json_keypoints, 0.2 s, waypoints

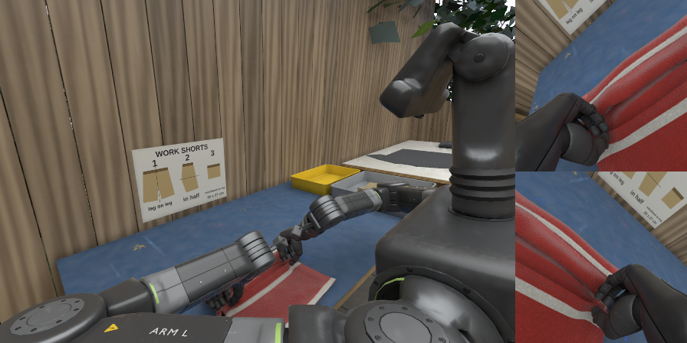R 458 -125 18, 3 0 -100, 100 0 3, 8, tips 16 40 121, 21 63 125, 4 63 124, -13 58 122, -28 60 109. L 451 111 18, 3 0 -100, -100 0 -3, 1, tips 17 -44 120, 21 -59 124, 4 -61 124, -13 -58 122, -28 -60 109. Base. Camera 15 406 491, 71 -65 -26, -68 -73 -3
{"right": {"points": [454.9, -124.6, 137.5, 444.3, -124.8, 17.1, 472.3, -124.8, 17.9], "thumb": [16.2, 39.6, 121.1], "index": [21.0, 62.6, 124.7], "middle": [3.6, 62.7, 124.5], "ring": [-12.6, 58.3, 121.5], "little": [-28.0, 60.3, 109.5]}, "left": {"points": [447.8, 110.4, 137.7, 440.6, 110.7, 17.4, 461.9, 110.8, 18.0], "thumb": [16.8, -43.7, 120.1], "index": [20.8, -59.5, 124.5], "middle": [3.8, -60.7, 124.4], "ring": [-12.5, -57.8, 121.5], "little": [-27.7, -59.5, 109.2]}, "base": [0.0, 0.0, 0.000]}

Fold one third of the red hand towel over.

{"right": {"points": [454.8, -124.5, 133.4, 447.1, -124.9, 13.2, 467.1, -124.8, 13.6], "thumb": [17.2, 54.4, 115.2], "index": [20.7, 48.5, 120.8], "middle": [4.7, 55.7, 122.5], "ring": [-12.6, 57.4, 121.5], "little": [-27.9, 59.4, 109.4]}, "left": {"points": [447.5, 111.3, 134.6, 440.0, 111.8, 14.5, 460.0, 111.8, 14.9], "thumb": [18.0, -56.7, 115.4], "index": [20.7, -47.5, 120.5], "middle": [4.8, -53.7, 122.4], "ring": [-12.5, -54.4, 121.6], "little": [-27.7, -57.5, 109.1]}, "base": [0.1, 0.0, 0.000]}
